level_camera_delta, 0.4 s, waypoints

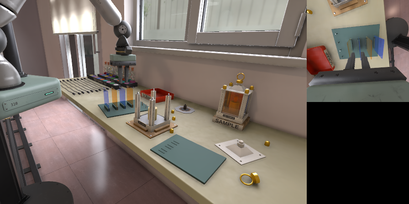R -136 170 778, 0 100 0, -86 0 -51, 17. Base. Camera 1052, 2 33 94, 100 -5 0

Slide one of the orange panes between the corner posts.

R521508514500499500500 B500500500
